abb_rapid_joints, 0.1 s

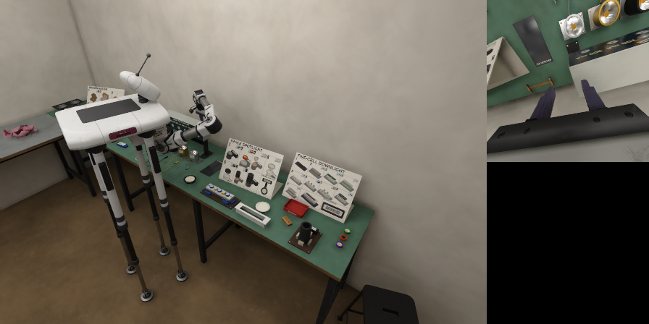R joints 48 113 -68 121 -66 93 66, 609 126 309, 13 2 -99, -21 98 -1, 51. Torso joints 673. Base. Camera -252 -1538 1247, 48 66 -57, 81 -59 0
MoveAbsJ [48.5,113.4,-67.9,120.8,-65.5,92.9,65.8], vmax, fine, tool0;
g_MoveTo 51.0;
Set_torso [673.0];
Set_base [0.0,0.0,0.0];

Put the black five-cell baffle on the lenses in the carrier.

MoveAbsJ [48.4,113.4,-67.9,120.8,-65.5,92.9,65.9], vmax, fine, tool0;
Set_base [3.4,2.4,0.5];
